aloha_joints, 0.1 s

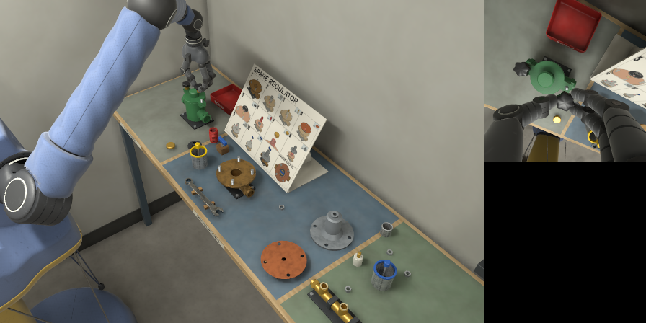R joints 134 4 -139 89 -46 44 -108, 835 15 203, 0 0 -100, 20 -98 0, 21, tips 0 -25 175, 15 19 177, -15 19 178. Torso joints 566. Base. Camera -140 -1196 1233, 51 52 -68, 70 -72 -2
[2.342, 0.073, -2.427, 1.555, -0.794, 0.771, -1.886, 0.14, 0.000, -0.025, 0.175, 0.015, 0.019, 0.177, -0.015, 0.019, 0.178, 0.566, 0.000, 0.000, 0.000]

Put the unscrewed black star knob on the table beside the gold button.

[2.272, 0.145, -2.243, 1.566, -1.024, 0.691, -1.653, 0.04, 0.000, 0.013, 0.155, 0.015, -0.012, 0.162, -0.015, -0.013, 0.162, 0.565, 0.000, 0.000, -0.001]
